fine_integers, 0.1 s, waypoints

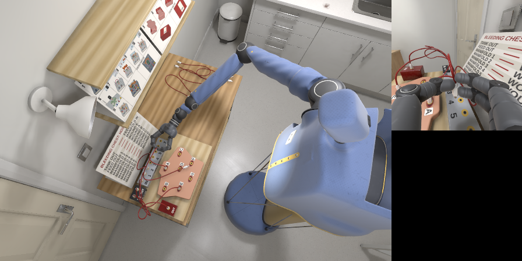R 794 87 982, 24 95 -22, 97 -26 -5, 1, tips 0 -15 159, 15 5 161, -15 13 161. Base. Camera 389 439 2438, 14 -35 -93, -93 -37 0
79359,8670,98237,-15955,-11764,-12204,110,0,-1476,15906,1517,457,16116,-1517,1310,16078,0,0,0

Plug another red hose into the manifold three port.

81365,14601,93157,-15514,-11352,-12758,0,0,-194,15123,1517,-561,15374,-1517,203,15573,-5,-12,-11
